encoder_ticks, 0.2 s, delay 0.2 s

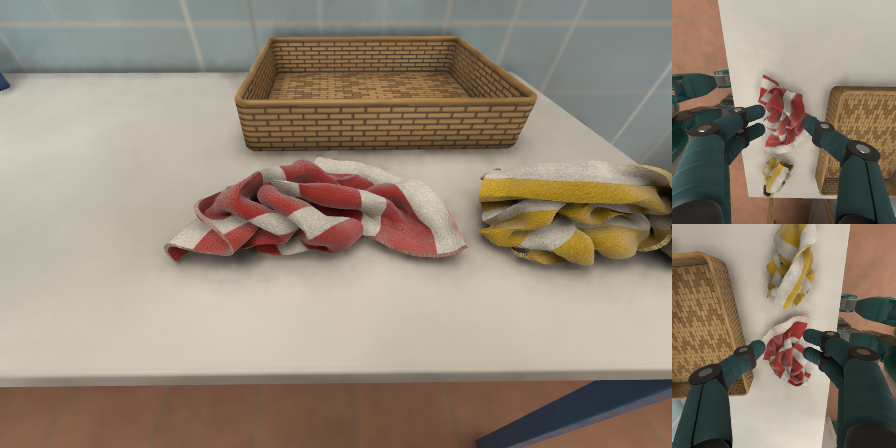R joints 94 58 -63 103 100 -99 -113, 443 -153 266, 1 -1 -100, -100 0 -1, 41, tips 0 -30 146, 12 29 147, -12 29 147. L joints 94 57 -62 103 -80 101 67, 439 145 268, 0 1 -100, 100 -1 0, 41, tips 0 30 145, 12 -29 147, -12 -29 147. Torso joints 483. Base. Head 0 45. Camera 190 0 241, 71 0 -71, 0 -100 0
3122,2710,1332,3222,3183,919,762,41,0,-30,146,12,29,147,-12,29,147,3122,2691,1342,3215,1140,3195,2811,41,0,30,145,12,-29,147,-12,-29,147,483,0,0,2048,2048,2559

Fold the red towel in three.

3123,2709,1330,3231,3184,922,834,41,0,-29,146,12,29,147,-12,29,147,3126,2671,1340,3197,1134,3196,2780,40,0,29,145,12,-28,147,-12,-28,147,483,0,0,2048,2049,2558
